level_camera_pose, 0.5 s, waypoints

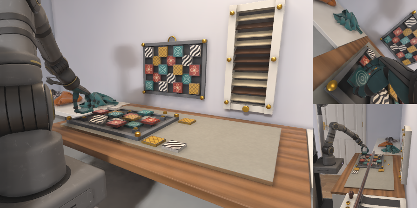R -313 201 853, 0 100 1, 55 -1 84, 51, tips 12 7 105, 17 71 105, 3 71 105. Base. Camera 270, 0 21 98, 100 1 0
R422550463500600501555499584051t500500500i500500500m500500500 B500500500

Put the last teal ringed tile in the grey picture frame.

R422557463500600501554499584036t500514499i501492499m500494499
